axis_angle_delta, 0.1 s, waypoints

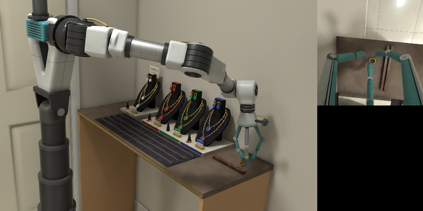R 592 -554 39, 2 -13 -99, -85 51 -9, 32, tips 0 -23 199, 20 11 199, -19 11 199. Base. Camera -651 -1277 722, 66 68 -32, 72 -69 4

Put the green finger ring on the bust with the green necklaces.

position: 0.0 0.5 0.1; rotation: 0.12 -0.10 -0.99 20.2; gripper: 3.4; thumb: 0.0 -0.1 0.0; index: 0.1 0.0 0.0; middle: -0.1 0.0 0.0
base: 0.0 0.0 0.0
